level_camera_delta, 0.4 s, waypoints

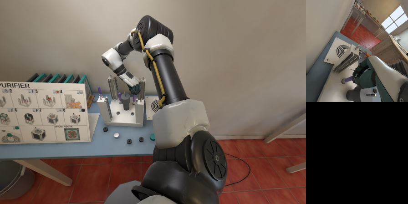R -74 467 548, 2 100 -3, 97 -3 -23, 0, tips 16 39 124, 21 52 124, 4 53 123, -10 40 66, -21 39 59. Base. Head -64 42. Camera 610, 6 70 71, 100 -9 0

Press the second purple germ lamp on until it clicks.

R500510500500500500501t499502500i500500499m499499501r500500500l499500500 B500500500 E501500
